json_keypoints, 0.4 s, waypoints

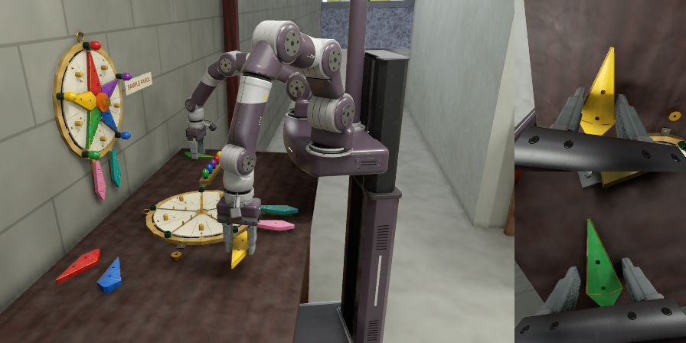R 470 -497 18, 0 1 -100, 38 92 1, 64. L 330 413 94, 1 1 -100, 95 -31 1, 46. Base. Camera 359 1290 642, -8 -92 -37, -100 9 -2
{"right": {"points": [469.8, -497.7, 138.2, 453.5, -535.8, 18.0, 485.8, -458.0, 18.5]}, "left": {"points": [328.9, 412.3, 213.8, 361.5, 402.8, 94.1, 298.5, 423.1, 93.6]}, "base": [0.0, 0.0, 0.000]}

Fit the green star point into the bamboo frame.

{"right": {"points": [469.6, -497.5, 134.2, 457.7, -525.7, 14.1, 481.6, -468.2, 14.4]}, "left": {"points": [328.9, 412.1, 214.3, 359.2, 403.1, 94.5, 300.8, 421.9, 94.1]}, "base": [-0.1, 0.1, 0.000]}
